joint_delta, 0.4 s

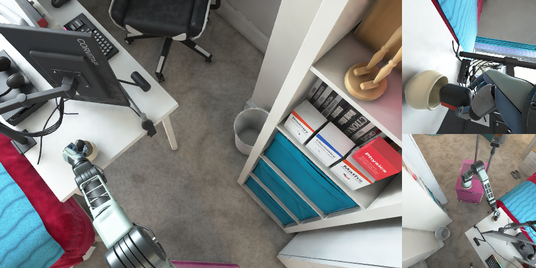R joints -41 24 5 111 11 -21 -73, 805 419 855, 81 0 -58, 6 99 9, 24, tips 13 13 105, 13 62 105, 5 38 52, -9 36 47, -18 35 43. Camera 465 -88 2072, 32 3 -95, 4 -100 -2

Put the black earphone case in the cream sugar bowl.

R482511477474525580486485t502526494i503477494m500500500r500500500l501499501
